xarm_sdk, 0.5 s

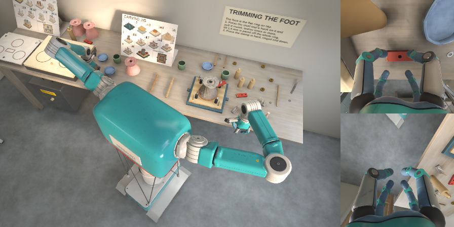R 351 -373 189, 0 0 -100, 100 -7 0, 27, tips 0 -20 123, 21 0 123, 0 20 123, -20 0 123. L 210 683 46, 0 1 -100, 90 -43 -1, 58, tips 0 35 123, 35 0 123, 0 -36 123, -35 0 123. Base. Camera -306 -407 1256, 41 31 -86, 60 -80 0
right.set_servo_cartesian([351.2, -372.9, 188.8, 179.8, 0.1, 86.1])
right.set_gripper_position(183)
right.move_thumb(0.0, -20.3, 122.6)
right.move_index(20.6, 0.0, 123.1)
right.move_middle(0.0, 20.3, 123.0)
right.move_ring(-20.2, 0.0, 122.9)
left.set_servo_cartesian([209.6, 682.5, 45.9, -179.5, -0.4, 64.7])
left.set_gripper_position(391)
left.move_thumb(0.0, 35.5, 123.2)
left.move_index(35.5, 0.0, 123.1)
left.move_middle(0.0, -36.0, 123.0)
left.move_ring(-35.4, 0.0, 122.9)
base.move(0.0, 0.0, 0.0)

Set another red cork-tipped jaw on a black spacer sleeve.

right.set_gripper_position(184)
right.move_thumb(0.0, -20.1, 122.6)
right.move_index(20.1, 0.0, 123.0)
right.move_middle(0.0, 20.0, 123.0)
right.move_ring(-19.9, 0.0, 122.9)
left.set_servo_cartesian([213.3, 677.4, 14.9, -179.5, -0.3, 65.5])
left.move_thumb(0.0, 35.6, 123.1)
left.move_index(35.6, 0.0, 123.0)
left.move_middle(0.0, -36.1, 122.9)
left.move_ring(-35.5, 0.0, 122.8)
base.move(0.2, 0.0, 0.0)
